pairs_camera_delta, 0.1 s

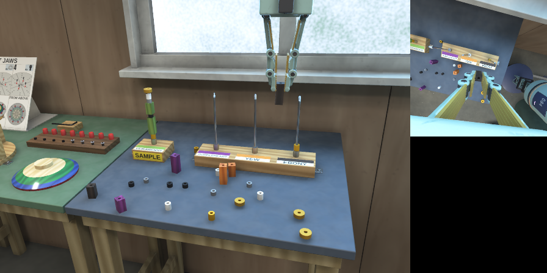R 192 -142 892, 2 91 41, 98 5 -18, 19. Base. Camera 515, -5 -91 -41

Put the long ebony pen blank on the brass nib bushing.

position x=+33 y=-28 z=+9 rotation rx=+0.3 ry=+4.5 rz=+0.4 grip=-7 | base forward=+0 left=+0 turn_left=+0.0
